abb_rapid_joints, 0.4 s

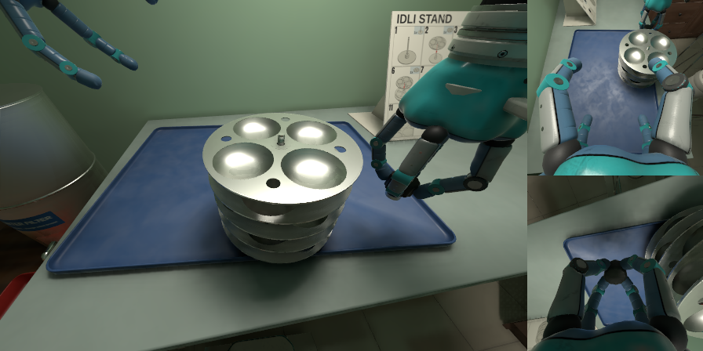R joints 57 55 -62 137 75 -95 57, 297 -196 107, 0 0 -100, 84 55 0, 25, tips 0 -19 122, 19 0 122, 0 20 122, -19 0 123. L joints 73 69 -70 108 -48 47 -100, 438 130 242, -2 -78 -62, -72 -42 56, 114, tips 0 64 123, 63 0 123, 0 -64 123, -64 0 123. Torso joints 487. Base. Head -6 42. Camera 159 -9 257, 74 -8 -67, -10 -99 0
T_ROB_R: MoveAbsJ [56.8,55.0,-62.5,136.7,74.6,-95.1,56.6], vmax, fine, tool0;
T_ROB_R: g_MoveTo 24.7;
T_ROB_R: Set_thumb [0.0,-18.5,122.3];
T_ROB_R: Set_index [18.9,0.0,122.4];
T_ROB_R: Set_middle [0.0,19.6,122.0];
T_ROB_R: Set_ring [-19.2,0.0,122.6];
T_ROB_L: MoveAbsJ [72.7,69.2,-70.1,108.2,-48.5,47.2,-100.1], vmax, fine, tool0;
T_ROB_L: g_MoveTo 113.7;
T_ROB_L: Set_thumb [0.0,63.5,123.4];
T_ROB_L: Set_index [63.4,0.0,123.2];
T_ROB_L: Set_middle [0.0,-63.6,123.2];
T_ROB_L: Set_ring [-63.8,0.0,123.3];
Set_torso [486.9];
Set_base [0.0,0.0,0.0];
Set_head [-6.0,42.1];

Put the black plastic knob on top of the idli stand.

T_ROB_R: MoveAbsJ [68.2,51.2,-57.2,135.2,88.4,-99.9,44.3], vmax, fine, tool0;
T_ROB_R: g_MoveTo 9.8;
T_ROB_R: Set_thumb [0.0,2.4,110.2];
T_ROB_R: Set_index [-11.7,0.0,102.8];
T_ROB_R: Set_middle [0.0,-8.3,105.0];
T_ROB_R: Set_ring [11.5,0.0,103.0];
T_ROB_L: MoveAbsJ [72.6,69.1,-70.2,108.1,-48.5,47.1,-100.2], vmax, fine, tool0;
T_ROB_L: g_MoveTo 113.4;
T_ROB_L: Set_thumb [0.0,63.6,123.6];
T_ROB_L: Set_index [63.7,0.0,123.1];
T_ROB_L: Set_middle [0.0,-63.3,123.3];
T_ROB_L: Set_ring [-63.6,0.0,123.4];
Set_torso [487.9];
